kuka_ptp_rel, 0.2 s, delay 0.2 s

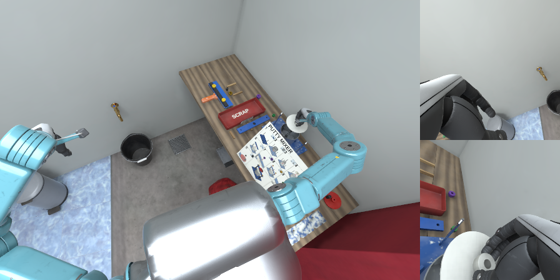R joints 25 91 -59 63 95 -21 19, 333 -760 207, 2 -2 -100, 75 -66 3, 24, tips 16 26 124, 22 65 125, 4 66 125. L joints 99 47 -58 110 66 -115 68, 459 263 555, 3 1 -100, -94 -34 -3, 14, tips 15 -26 124, 15 -67 125, 7 -43 74. Torso joints 493. Base. Camera 62 31 1107, 38 -27 -88, -46 -88 8

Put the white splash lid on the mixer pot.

R: PTP_REL {A1 -0.30, A2 -0.44, A3 -0.25, A4 -0.37, A5 0.16, A6 0.59, A7 -0.11}
R: GRIP(9.6)
L: GRIP(13.6)
